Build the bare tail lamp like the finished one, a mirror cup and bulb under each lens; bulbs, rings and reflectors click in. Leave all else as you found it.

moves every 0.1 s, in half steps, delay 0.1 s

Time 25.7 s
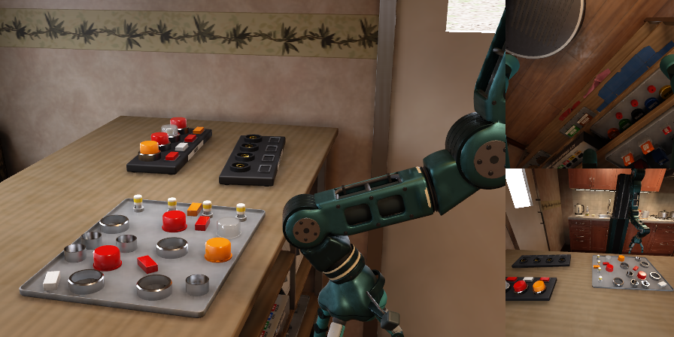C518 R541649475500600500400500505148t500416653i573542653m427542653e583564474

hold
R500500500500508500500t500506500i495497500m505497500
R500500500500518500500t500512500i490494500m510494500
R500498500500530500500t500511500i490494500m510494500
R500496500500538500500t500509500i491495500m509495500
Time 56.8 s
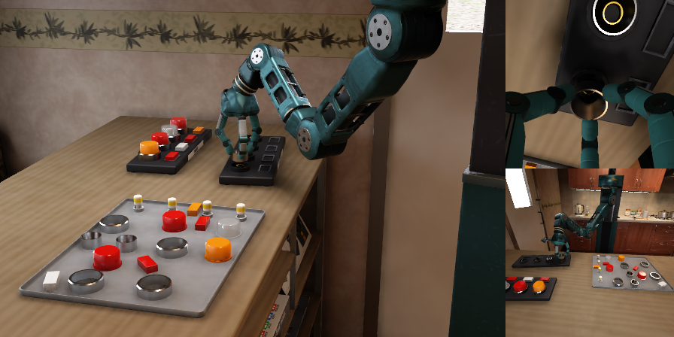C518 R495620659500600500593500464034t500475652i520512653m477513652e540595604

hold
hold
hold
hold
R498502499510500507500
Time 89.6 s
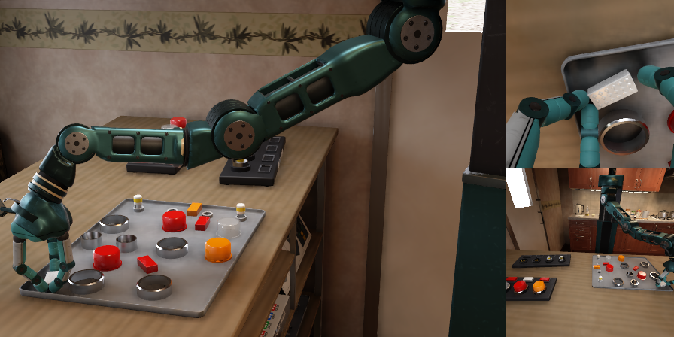C518 R417633509500600500580500560037t500490652i553530653m491505652e496573535

Ri496497500
Ri496497500
Ri496497500
Ri496497500
hold
Ri496498500
hold
Rt500499500
R500498500
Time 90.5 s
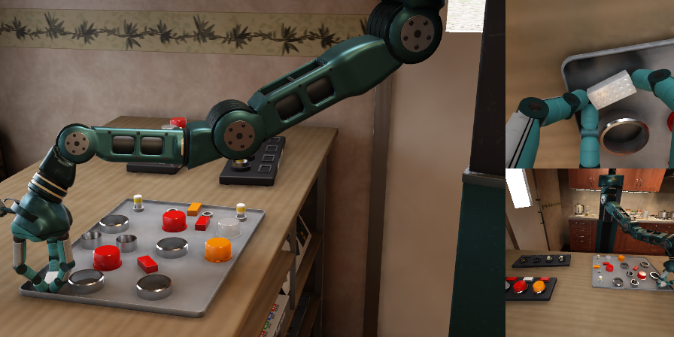C518 R417633509500600500580500560034t500490653i548528653m491505653e496573535

R500494500
R500486500t500500501
R500472500
R500462504
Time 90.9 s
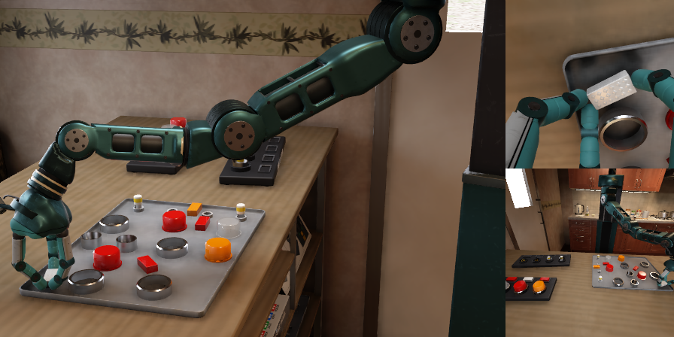C518 R417631509500600500580500560034t500489653i548527653m491505653e496573535

R493456528
R485458557
R478464585498502499500
R476476602498504499500
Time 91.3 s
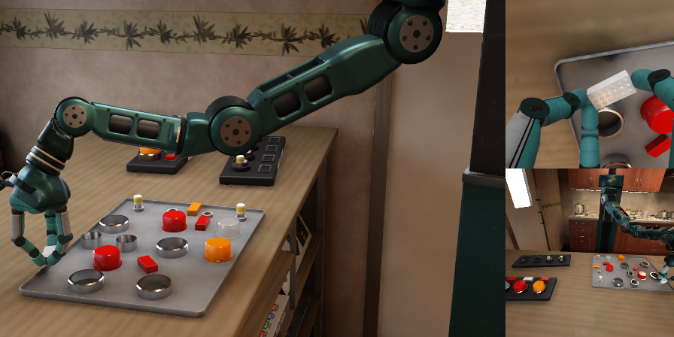C518 R415622517499600500580500560034t500489654i548527653m491505653e495572538

R481486609500504500500
R485492611
R489494611502504501500
R493494613
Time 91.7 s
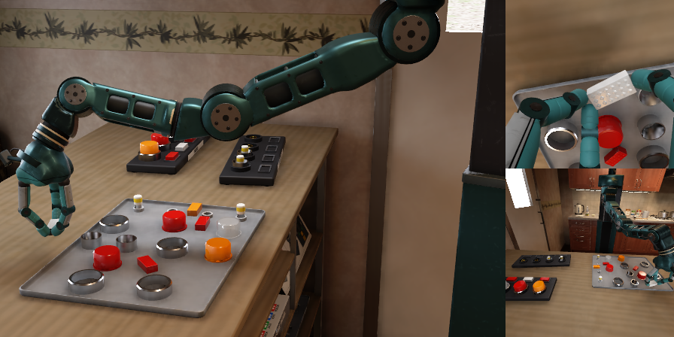C518 R411619540499600500581500558034t500489654i548527653m491505653e492569550

R497496613500504500500
R504496614500504500500
R509496612500504500500
R513494612
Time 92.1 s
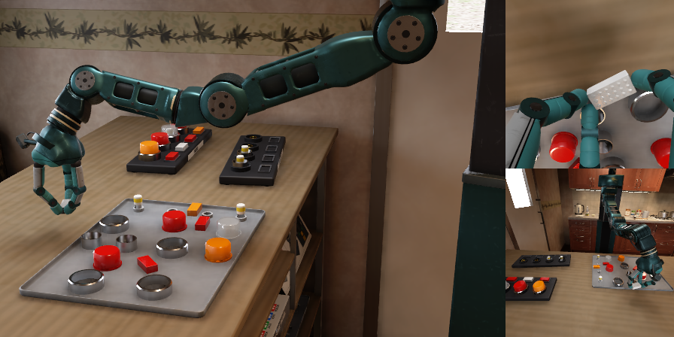C518 R411618564499600500583501555034t500489654i548527653m491505653e491566563

R519494610502504501500
R525494611
R530496609500504500500
R534494606
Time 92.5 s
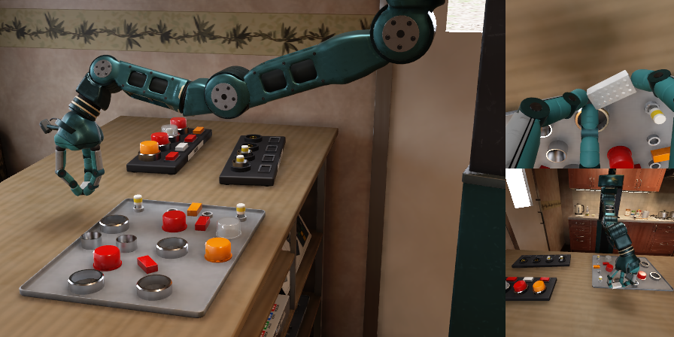C518 R415617588499600501584501554034t500489654i548527653m491505653e493565576

R540494603500504500500
R545494603
R552496602500504500500
R556496598500504500500
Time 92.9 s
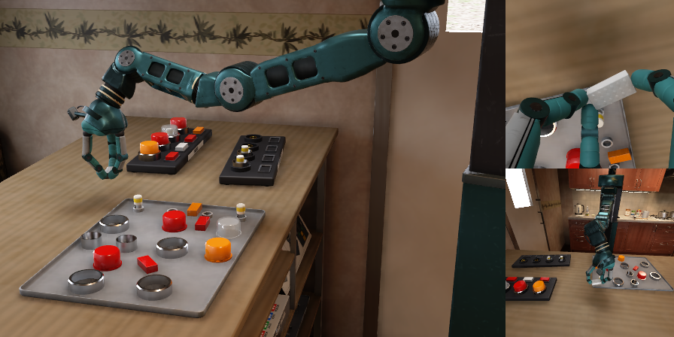C518 R424616610498600500586501551034t500489654i548527653m491505653e498565588

R563496594500504500500
R563494592502504501500
R570494589
R574496584500502500500
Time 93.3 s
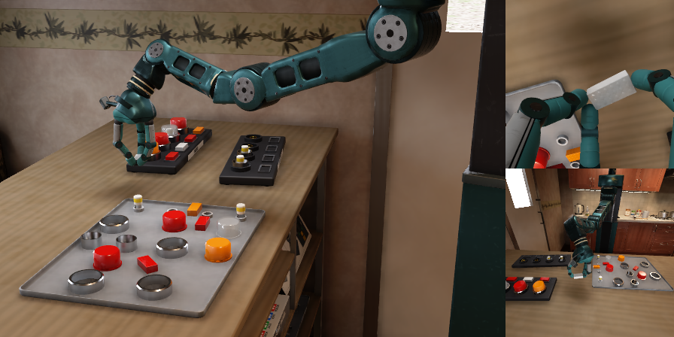C518 R437615630498600501587502549034t500489654i548527653m491505653e505567599

R579494580500504500500
R583494575500504500500
R588496571500504500500
R591496568500504500500
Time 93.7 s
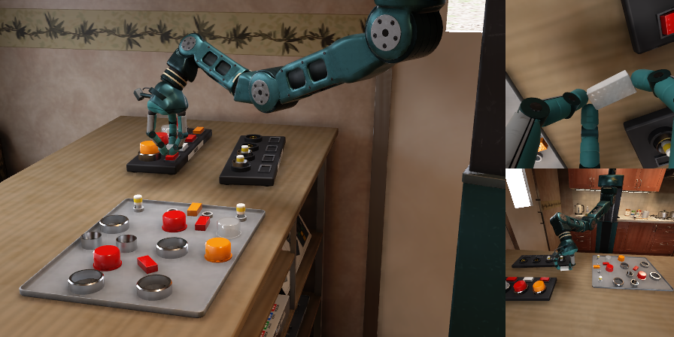C518 R454614647497600501588502547034t500489654i548527653m491505653e515570607

R592496562500504500500
R596496559
R599496552501504498500
R602498547500504500500
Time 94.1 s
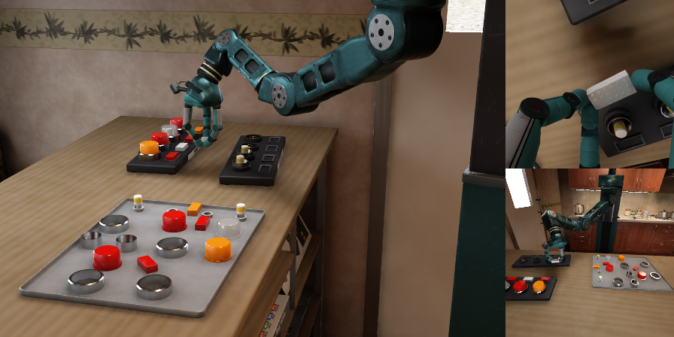C518 R474613660497600501590503545034t500489654i548527653m491505653e526574614

R604500543500504500500
R606500538500504500500
R607504531500504500500
R603512527500504500500
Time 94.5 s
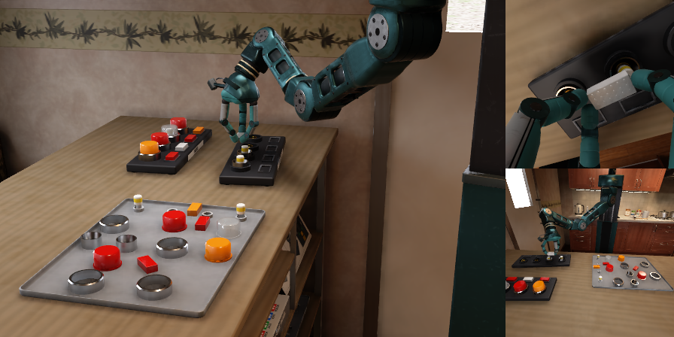C518 R497613669496600501591503542034t500489654i548527653m491505653e539578619

R577530516
R549544509499502497500
R521544504
R504534500
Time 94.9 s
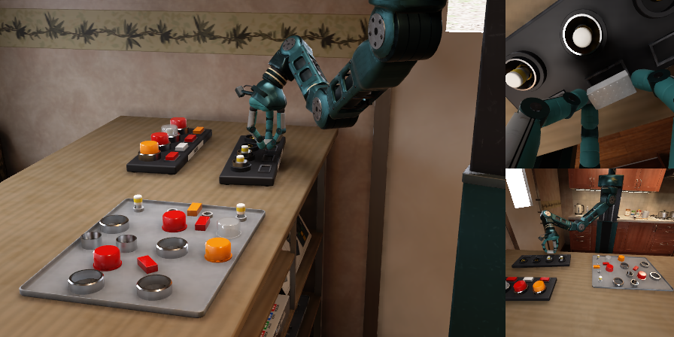C518 R512620672496600501592503540034t500489654i548527653m491505653e548583619

R500518500
hold
hold
hold
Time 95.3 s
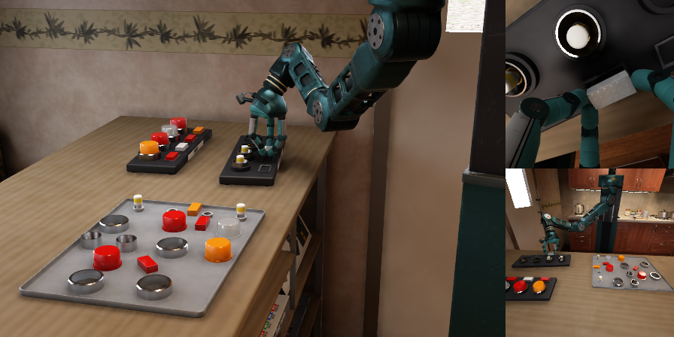C518 R512623672497600501592503540034t500489654i548527653m491505653e549584618

R500504500499500506500
R500510500497500510500
R503514499
R501514498
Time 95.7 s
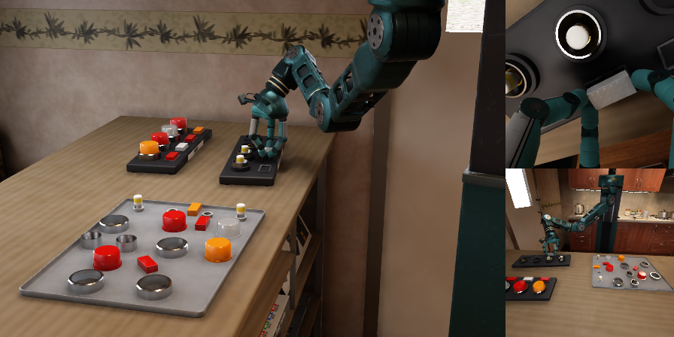C518 R512624672493600500591507540034t500489654i548527653m491505653e550585618

R500512500499500502500
R498510499
hold
hold
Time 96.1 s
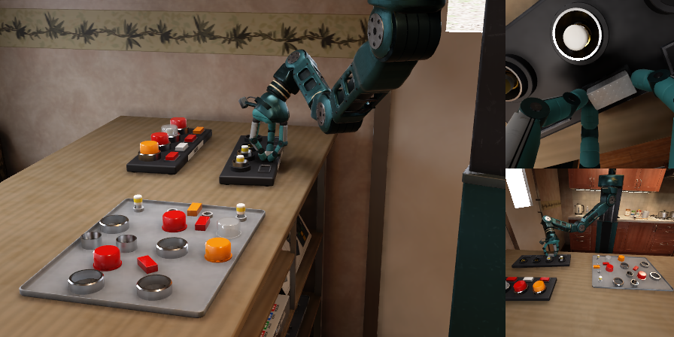C518 R512626672492600499591508540034t500489654i548527653m491505652e551586618

Rt500500499i504503500
hold
Rt500499499
Rt500500499i504502500
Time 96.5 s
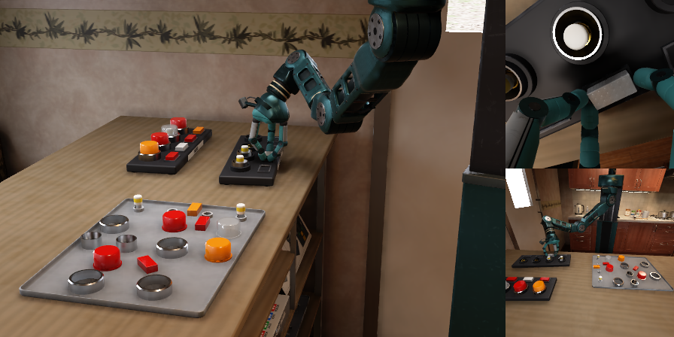C518 R512627672492600500591508540036t500489653i551529653m492505652e551586618

Rt500501500i502501500
hold
hold
hold
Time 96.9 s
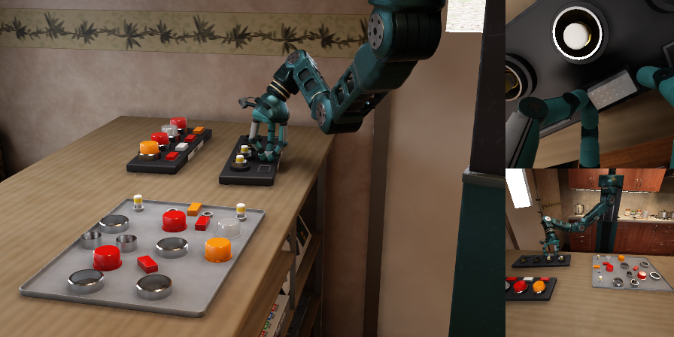C518 R512627672492600500591508540037t500490653i553531653m492505652e551586618

hold
R500496500
R501490498
R500480500
R500476500
R500482500
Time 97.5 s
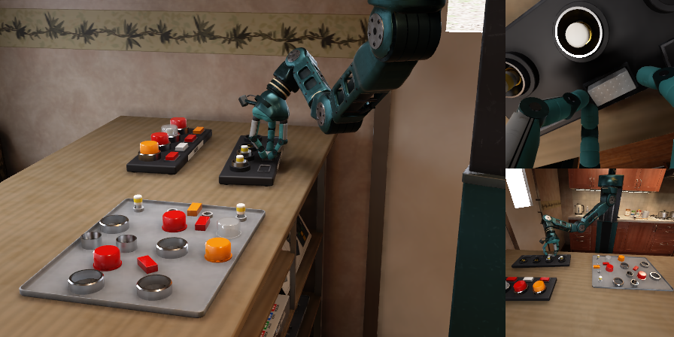C518 R512625672492600500591508540037t500490653i553531653m492505652e551585618

hold
hold
hold
R501500516501500494500t500505500i496498500m504498500
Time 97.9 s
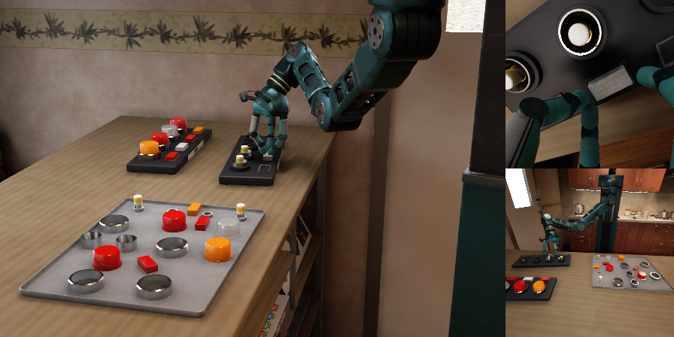C518 R512622672492600500591508540037t500490653i553531653m492505652e551585619

R499500533501500489500
R499498538501500489500t500505500i496498500m504497500
R501502530500500491500i496498500
R501508516501500494500i496498500
